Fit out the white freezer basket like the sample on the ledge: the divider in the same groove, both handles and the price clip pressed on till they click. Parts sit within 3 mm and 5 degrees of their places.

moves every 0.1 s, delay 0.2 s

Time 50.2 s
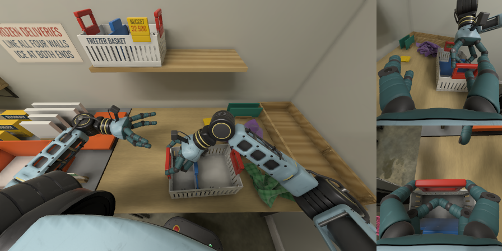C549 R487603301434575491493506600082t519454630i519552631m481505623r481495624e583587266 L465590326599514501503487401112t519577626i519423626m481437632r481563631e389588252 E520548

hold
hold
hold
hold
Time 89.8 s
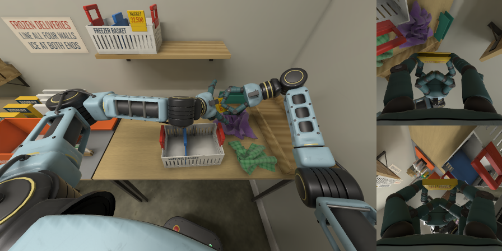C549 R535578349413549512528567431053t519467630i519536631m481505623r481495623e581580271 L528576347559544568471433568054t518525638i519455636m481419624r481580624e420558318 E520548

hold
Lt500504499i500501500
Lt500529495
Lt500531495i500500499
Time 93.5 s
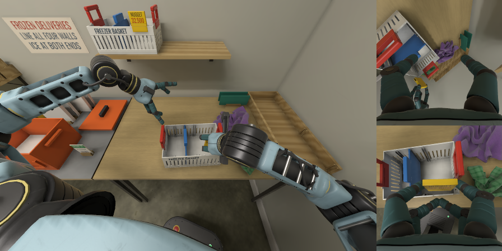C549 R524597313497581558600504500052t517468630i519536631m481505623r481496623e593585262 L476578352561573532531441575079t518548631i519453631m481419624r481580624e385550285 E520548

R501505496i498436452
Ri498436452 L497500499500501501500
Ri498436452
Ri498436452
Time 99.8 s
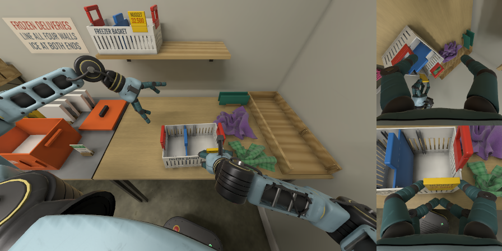C549 R525611309500575566600498502059t519467629i519541631m481507624r481493624e596591254 L466578353563573527538441571079t518548631i519453631m481419624r481580624e383550280 E520548

Rt500492502i500508500m500530506r500470506
Rt500501501i500498500m500518502r500482502
Ri500492499m500509500r500491500
Ri500492500m500505500r500495500
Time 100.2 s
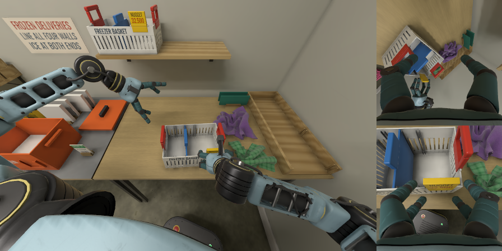C549 R525611309500575566600498502085t519452631i519553631m481538631r481462631e596591254 L466578353563573527538441571079t518548631i519453631m481419624r481580624e383550280 E520548

R501500499r500497500
Rm500502500
Ri500499500
hold
hold
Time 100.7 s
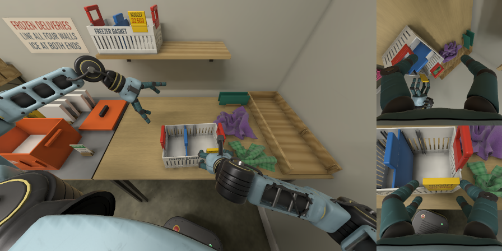C549 R525611309500575566600498502074t519455631i519545631m481545631r481456631e596591254 L466578353563573527538441571079t518548631i519453631m481419624r481580624e383550280 E520548

R500493489500499501500
R500486481499499501500
R500473481498500501500e497494508
R500464487498501501500e492490516
R500462492500501500500e491488518
R501468493502500499500e493490515
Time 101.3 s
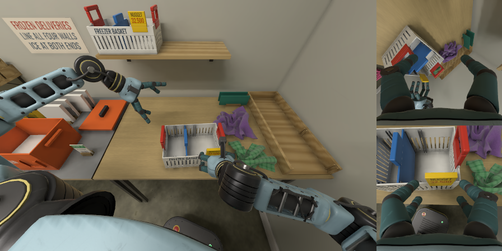C549 R525607305499576565600499503074t519455631i519545631m481545631r481455631e596591254 L466578353563573527538441571079t518548631i519453631m481419624r481580624e383550280 E520548

R501480495e496493509
hold
R501497498
hold
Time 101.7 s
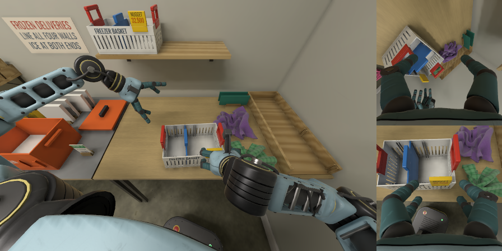C549 R525595302499576565600499503074t519455631i519545631m481545631r481455631e594587259 L466578353563573527538441571079t518548631i519453631m481419624r481580624e383550280 E520548

hold
hold
hold
hold
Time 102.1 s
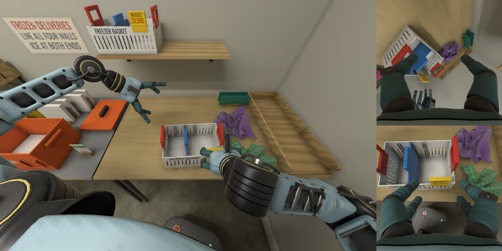C549 R525595302499575566600499503074t519455631i519545631m481545631r481455631e594587260 L466578353563573527538441571079t518548631i519453631m481419624r481580624e383550280 E520548

hold
hold
hold
hold
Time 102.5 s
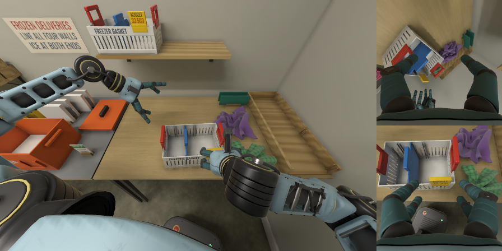C549 R525595302499575566600499503074t519455631i519545631m481545631r481455631e594587260 L466578353563573527538441571079t518548631i519453631m481419624r481580624e383550280 E520548

done
